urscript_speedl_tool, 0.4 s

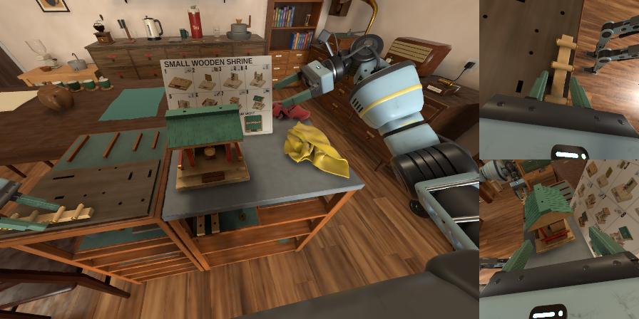R 124 204 467, -89 45 -2, -2 1 100, 110. L -489 390 177, 60 79 10, 18 -1 -98, 43. Base. Head -10 46. Camera 1231, 0 72 69, 100 0 0

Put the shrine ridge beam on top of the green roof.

speedl(in_tool([0.000, 0.000, 0.000, 0.00, 0.00, 0.00]), a=5) # right
rq_move(0) # right
speedl(in_tool([-0.001, 0.000, 0.000, 0.00, 0.00, 0.00]), a=5) # left
rq_move(249) # left
set_base([0.000, 0.000, 0.000])
set_head([0.00, 0.00])
